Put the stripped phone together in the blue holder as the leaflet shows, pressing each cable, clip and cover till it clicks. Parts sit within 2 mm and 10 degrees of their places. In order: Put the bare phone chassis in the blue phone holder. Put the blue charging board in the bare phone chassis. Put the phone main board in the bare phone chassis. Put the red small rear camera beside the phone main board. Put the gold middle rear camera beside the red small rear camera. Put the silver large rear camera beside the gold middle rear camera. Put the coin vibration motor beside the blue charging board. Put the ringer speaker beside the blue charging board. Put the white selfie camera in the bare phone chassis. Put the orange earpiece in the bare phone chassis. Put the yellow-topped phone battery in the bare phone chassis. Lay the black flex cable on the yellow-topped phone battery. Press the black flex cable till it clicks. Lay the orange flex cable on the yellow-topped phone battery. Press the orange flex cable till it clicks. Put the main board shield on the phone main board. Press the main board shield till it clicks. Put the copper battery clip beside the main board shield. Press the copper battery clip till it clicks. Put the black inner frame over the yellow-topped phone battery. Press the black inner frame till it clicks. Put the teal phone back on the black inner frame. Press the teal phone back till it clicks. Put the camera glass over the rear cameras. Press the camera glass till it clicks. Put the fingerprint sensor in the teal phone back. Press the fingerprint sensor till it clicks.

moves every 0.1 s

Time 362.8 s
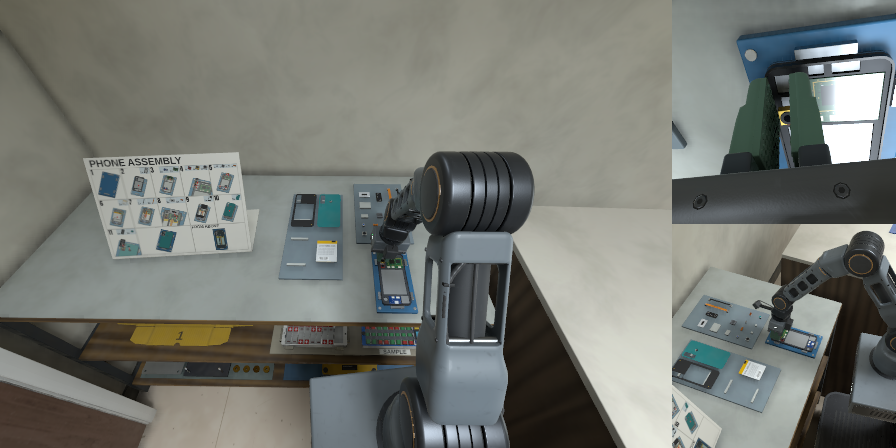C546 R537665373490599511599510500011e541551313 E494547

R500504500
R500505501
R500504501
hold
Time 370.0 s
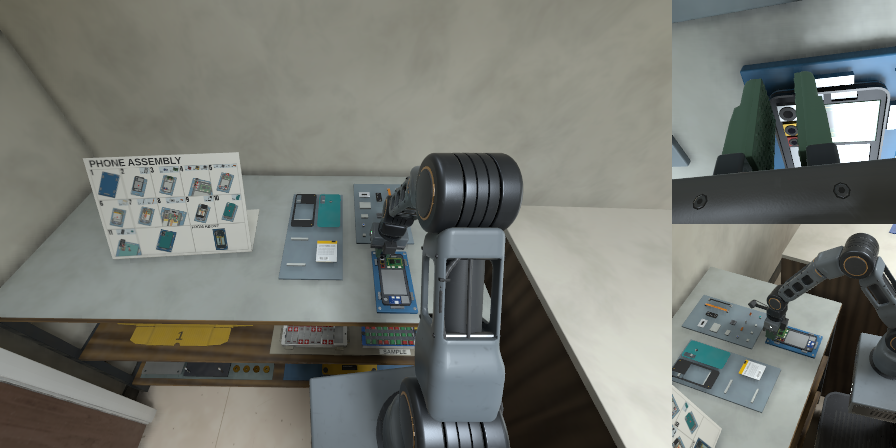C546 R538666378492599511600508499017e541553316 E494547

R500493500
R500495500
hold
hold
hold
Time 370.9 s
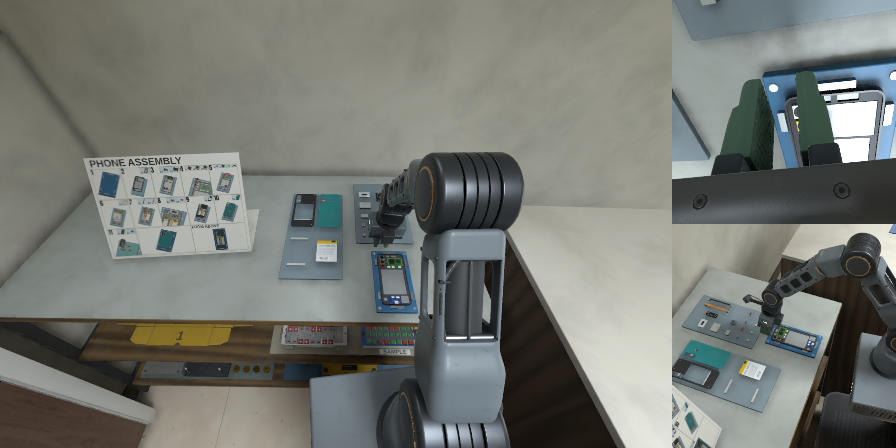C546 R535660385493599513600507499020e540552315 E494547

R483495549503500496500
R483502551504501497500
R485507547504501497500
R487511540503500497500
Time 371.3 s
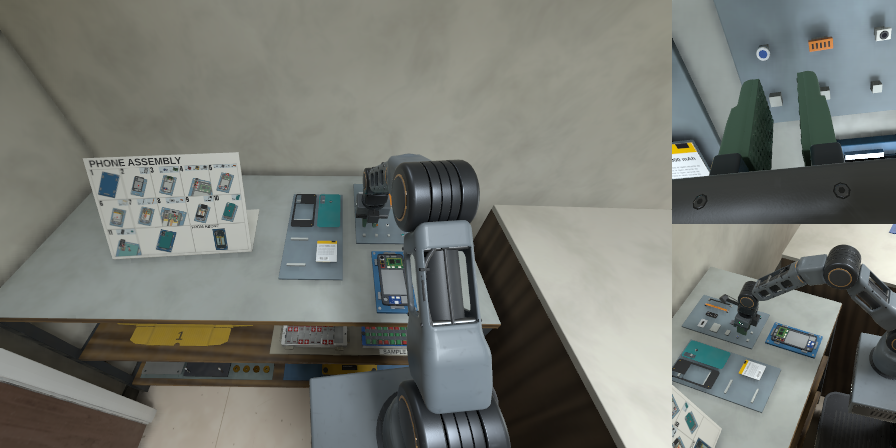C546 R529661405498598518600502499020e536562325 E494547

R490515529502500498500
R494517519502500499500
R497514509
R499510503
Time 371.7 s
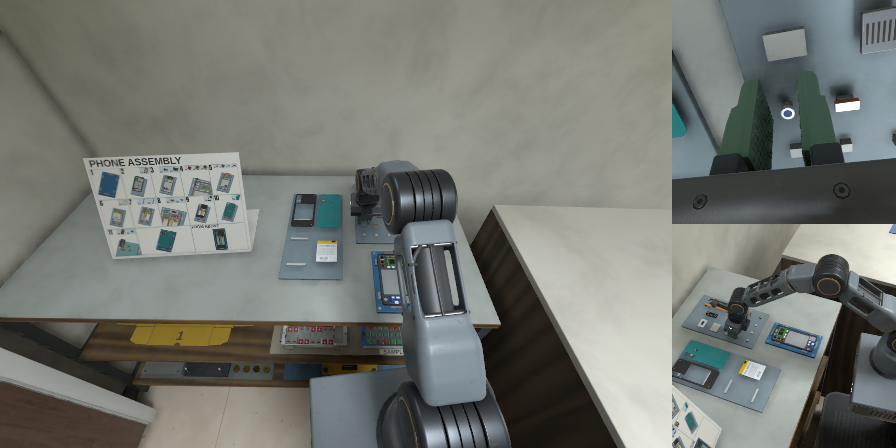C546 R526667412500598519600500499020e534571331 E494547

R500506501
hold
hold
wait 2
R500499500501500500500
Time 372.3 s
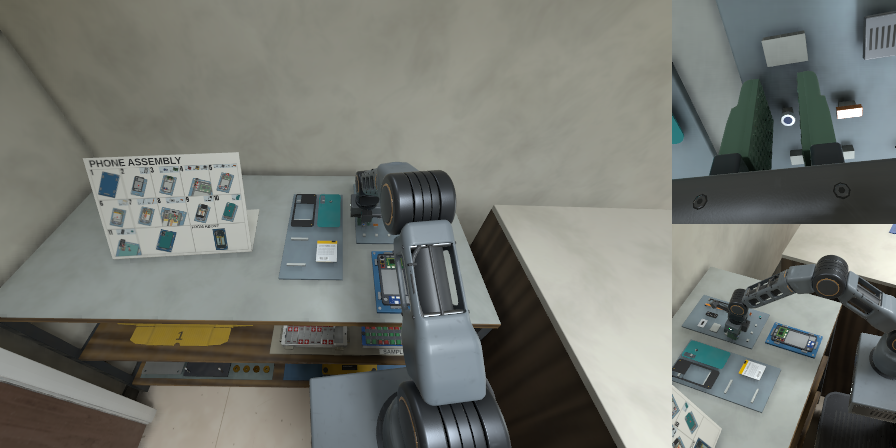C546 R527668412500598520600500499020e534572332 E494547

hold
hold
hold
R500500500500500500489
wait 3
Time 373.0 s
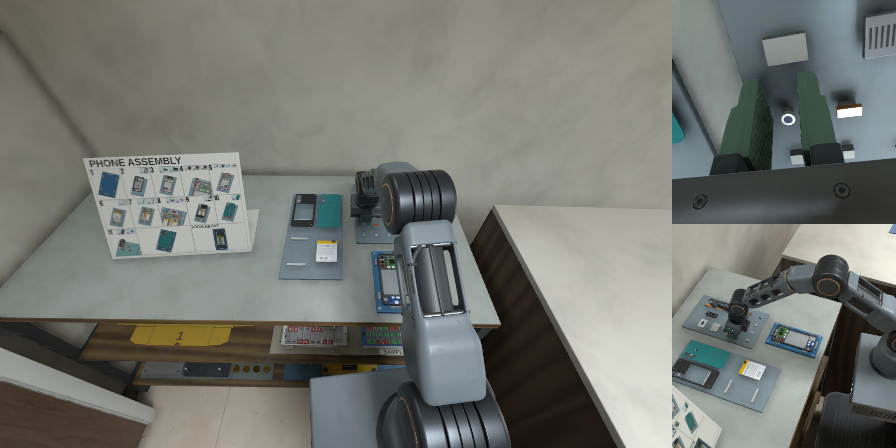C546 R526668412500598521600500499020e534571331 E494547

hold
hold
R500500500500500500497
hold
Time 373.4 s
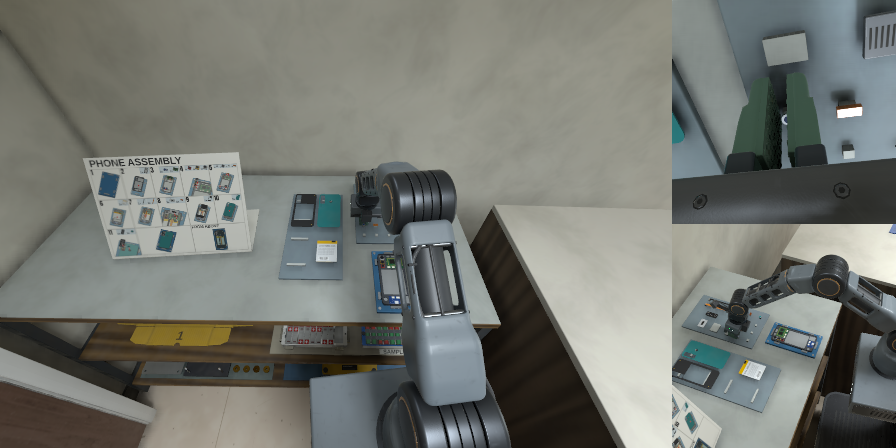C546 R526668412500598521600500499008e534571331 E494547

R500499499
R501493497
R502486491
R504481477500500501500
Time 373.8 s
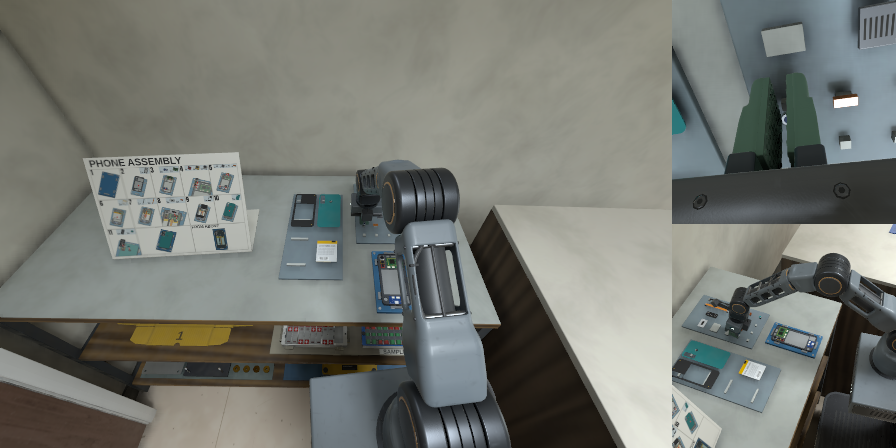C546 R527665410500598521600500499008e534569330 E494547

R505480463500500502500
R507484453500500503500
R508490448
R508495446499500502500
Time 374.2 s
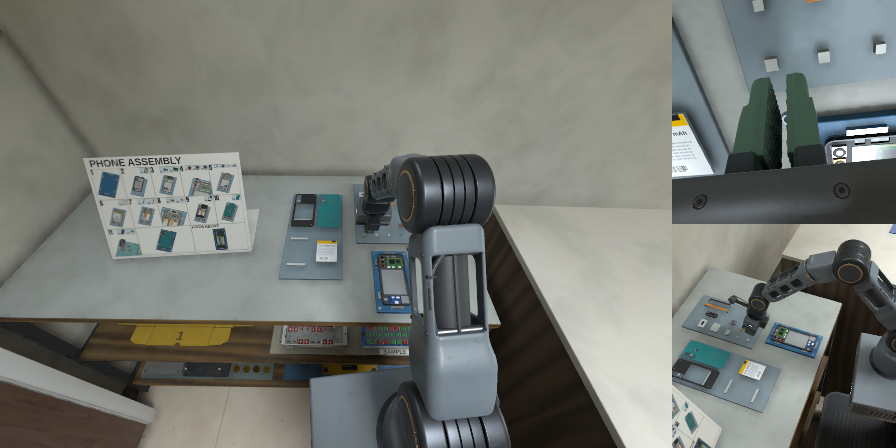C546 R529658393497598521600503499008e536554317 E494547

R508497445499500503500
R508500446499500503500
R508502446500500503500
R508504446500500503500
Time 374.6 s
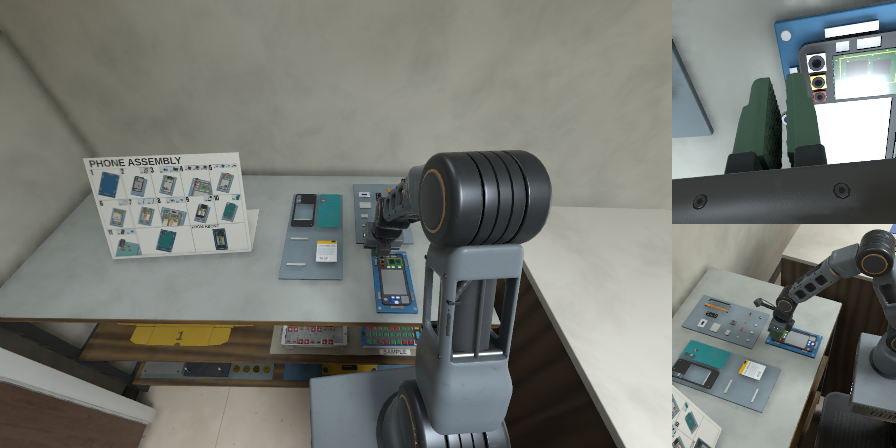C546 R533658370493597521600508499008e539545303 E494547

R508505448
R507506453499499502500
R506508460
R505512470499500501500
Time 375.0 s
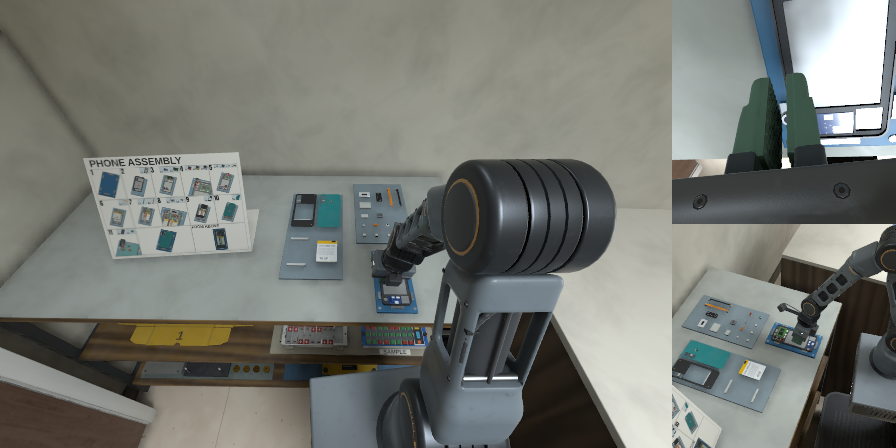C546 R536660350490597521599510500008e541540293 E494547

R503514479
R502513489500500501500
R501510496
hold
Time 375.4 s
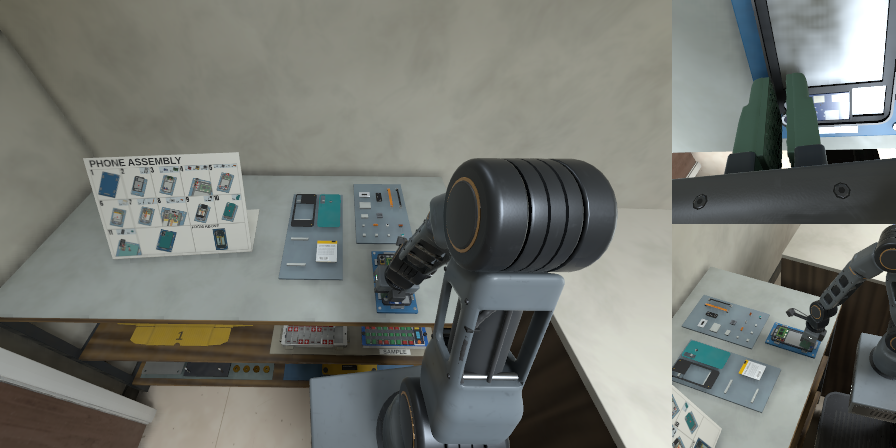C546 R537665344489597521599511499008e541541294 E494547

R500502500
hold
hold
R500502501499500500500
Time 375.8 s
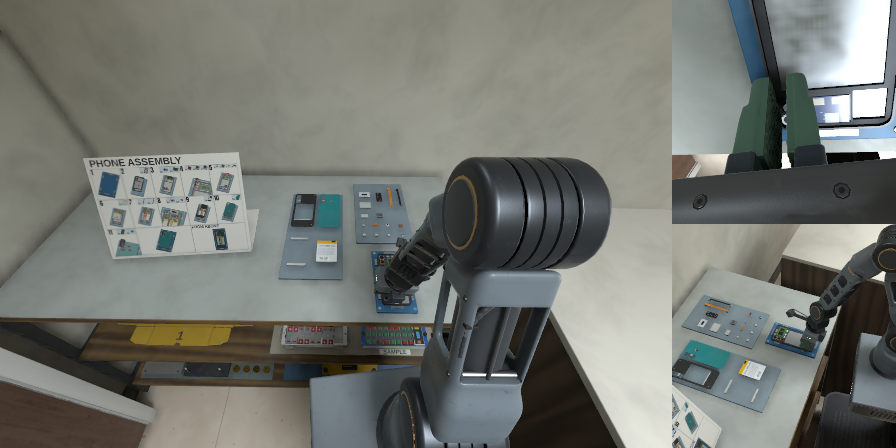C546 R537665344489597521599511499008e541541295 E494547

R500503501
R500504501
R500503500500500500505
hold
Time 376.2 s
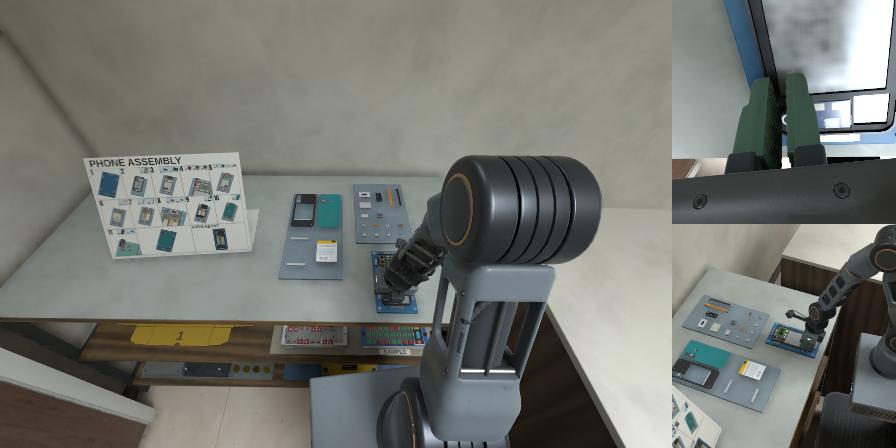C546 R537667344489597520599511499008e541542297 E494547

hold
hold
R500500500
R500498500
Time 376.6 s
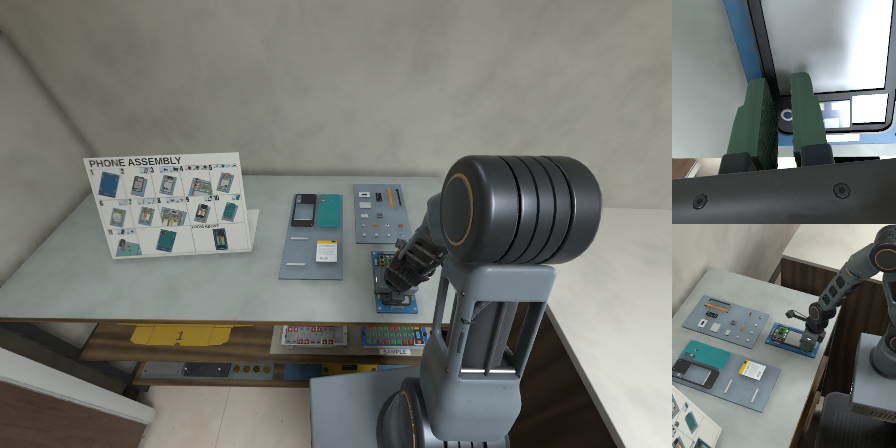C546 R537667344489597520599511499013e541542297 E494547

R500496500
R500494500
R501493500
hold
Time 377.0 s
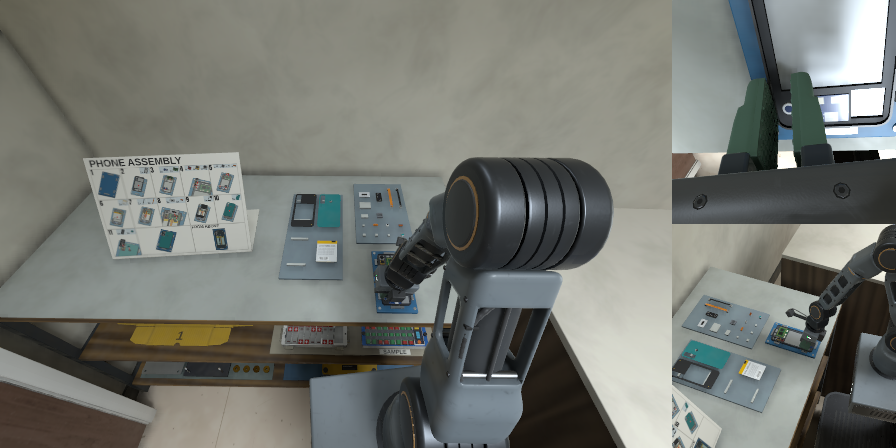C546 R537665344489597520599511499013e541541294 E494547

R500498500
hold
hold
R500495505500500500516
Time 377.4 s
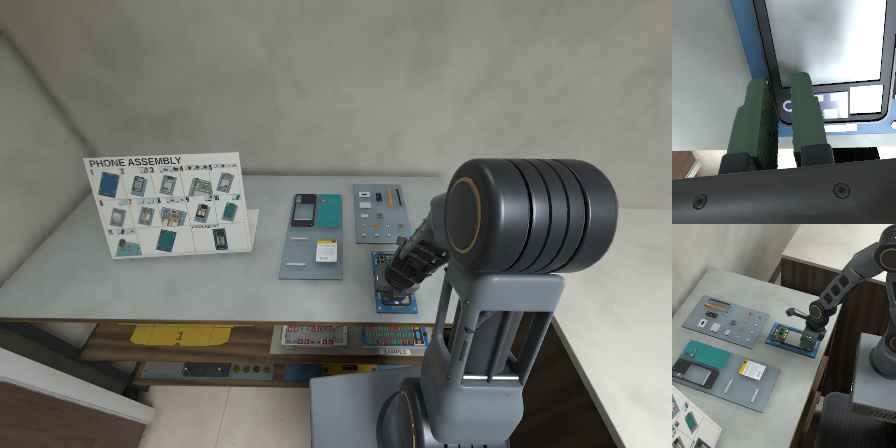C546 R537664344489597520599511499013e541541294 E494547

R501489512
R502487526500500499500
R503489539500500498500
R502492549500500498500
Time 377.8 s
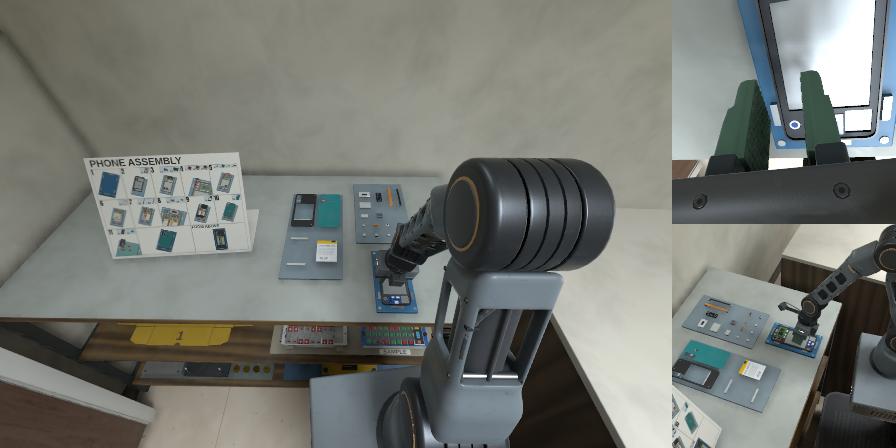C546 R537660355490597520599510499028e541541295 E494547

R503495552500500498500
R503497553500501498500
R503499553500501498500
R503500553501500497500
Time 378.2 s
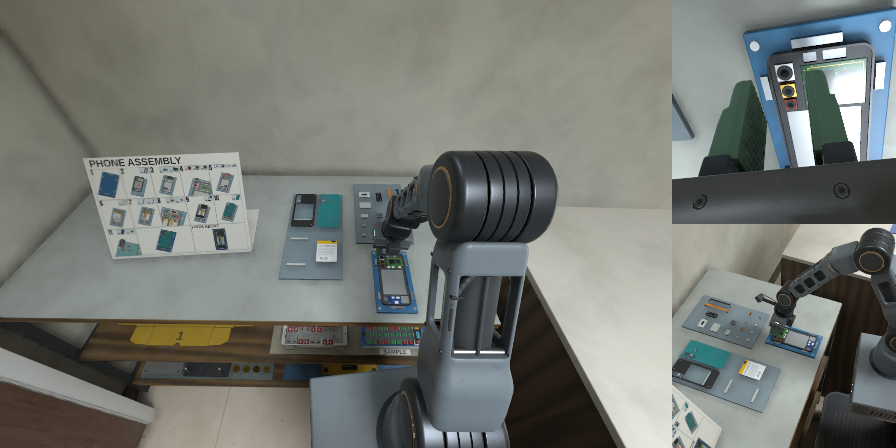C546 R539658376493598519600507499029e541548308 E494547

R503501553
R503502553500500498500
R503502553500500497500
R503504552
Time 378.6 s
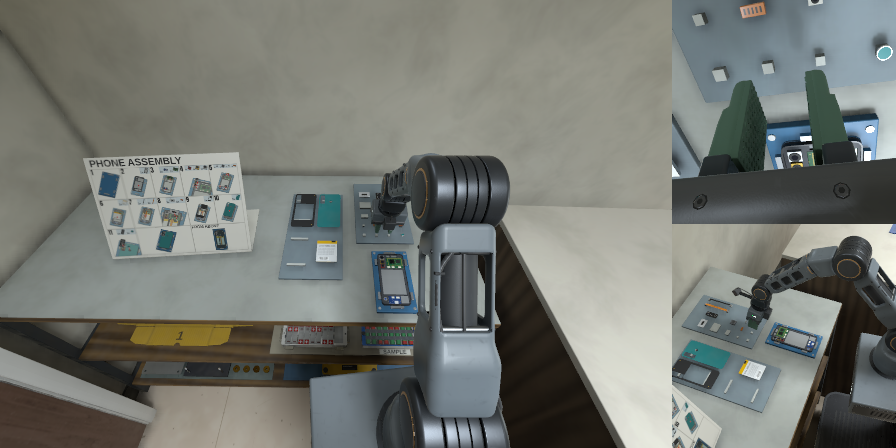C546 R540659399497598519600504499029e541558321 E494547

R502505550501500498500
R503507545501500498500
R502508539
R501511529501500499500
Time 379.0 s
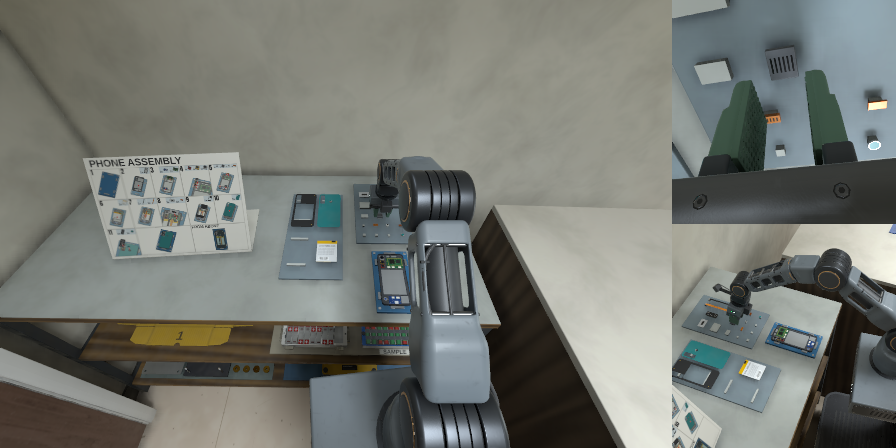C546 R541662418499598520600501499029e541573333 E494547

R501513520
R500512511
R500509504
hold
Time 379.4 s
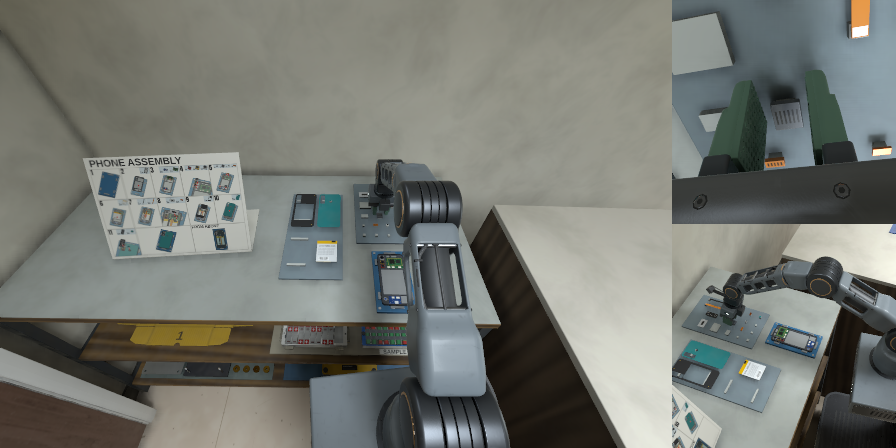C546 R541667423500598520600500499029e541580337 E494547

hold
hold
R500500500
R500500500500500500488
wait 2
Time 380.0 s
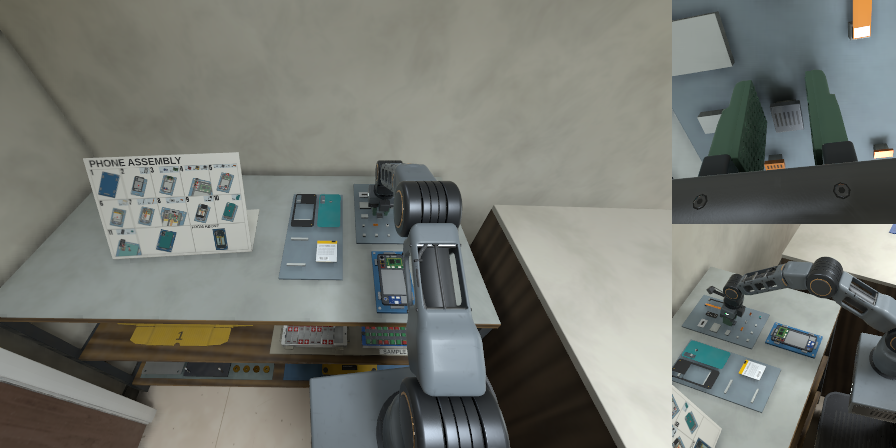C546 R541667423500598520600500499026e541580337 E494547

hold
hold
hold
R500499500
R500493497500500500497
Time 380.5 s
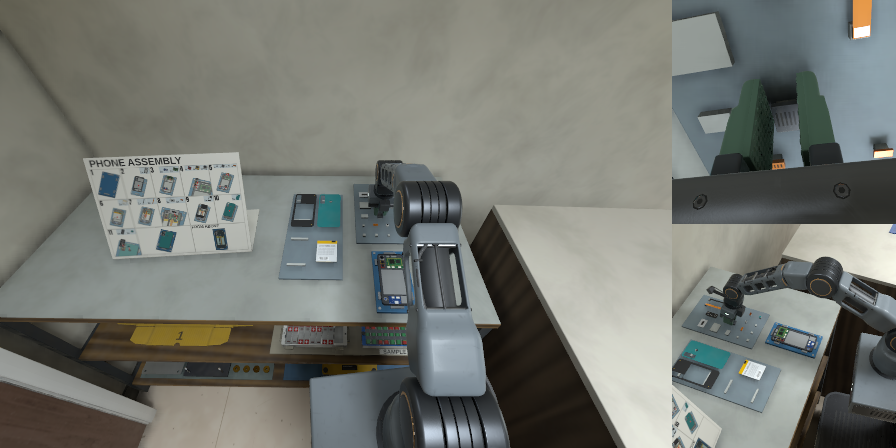C546 R541667423500598520600500499019e541580337 E494547

R501486491
R503481477499500499500
R504481463
R505485453499500499500
